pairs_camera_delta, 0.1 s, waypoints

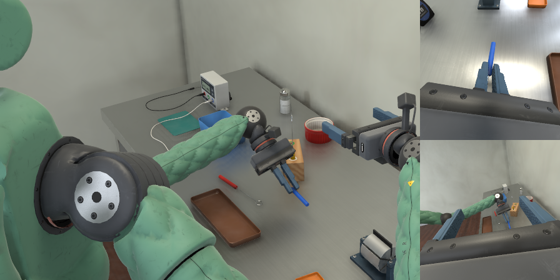R 282 -38 1376, -42 -35 83, 90 -24 35, 110. L 215 123 1833, 51 82 -26, -86 48 -18, 9. Camera 1090, -8 -87 -49

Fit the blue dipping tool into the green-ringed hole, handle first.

R: position x=+0 y=+0 z=+1 | L: position x=-9 y=-45 z=+0 rotation rx=+17.1 ry=+10.1 rz=-10.9 grip=-9
